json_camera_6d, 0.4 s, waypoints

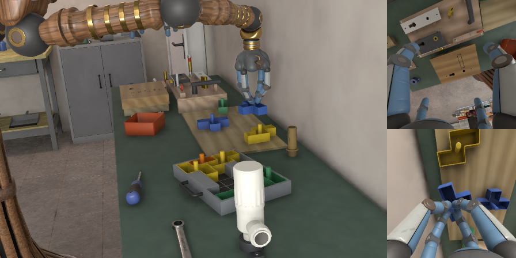R 218 -109 1680, 9 94 32, -77 -14 62, 7, tips 0 -13 178, 14 0 178, 0 13 178, -13 0 179. L -172 -427 2049, 8 95 31, 58 21 -78, 195, tips 0 110 179, 110 0 179, 0 -110 179, -110 0 179. Base. Camera 551, -8 -95 -31
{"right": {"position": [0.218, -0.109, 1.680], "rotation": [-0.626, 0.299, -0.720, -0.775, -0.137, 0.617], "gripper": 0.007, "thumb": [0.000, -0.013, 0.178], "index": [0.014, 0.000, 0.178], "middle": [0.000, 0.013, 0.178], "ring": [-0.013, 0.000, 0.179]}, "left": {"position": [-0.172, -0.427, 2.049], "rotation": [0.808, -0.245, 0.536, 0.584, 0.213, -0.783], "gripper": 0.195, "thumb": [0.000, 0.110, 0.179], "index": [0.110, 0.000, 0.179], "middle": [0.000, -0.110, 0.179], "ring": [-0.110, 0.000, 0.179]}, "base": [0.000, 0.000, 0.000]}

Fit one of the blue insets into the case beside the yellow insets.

{"right": {"position": [0.179, -0.078, 1.545], "rotation": [-0.902, 0.202, -0.381, -0.424, -0.252, 0.870], "gripper": 0.000, "thumb": [0.000, 0.005, 0.166], "index": [-0.014, 0.000, 0.159], "middle": [0.000, -0.015, 0.159], "ring": [0.016, 0.000, 0.159]}, "left": {"position": [-0.171, -0.427, 2.048], "rotation": [0.808, -0.246, 0.536, 0.584, 0.213, -0.783], "gripper": 0.195, "thumb": [0.000, 0.110, 0.179], "index": [0.110, 0.000, 0.179], "middle": [0.000, -0.110, 0.179], "ring": [-0.110, 0.000, 0.179]}, "base": [0.000, 0.000, 0.000]}
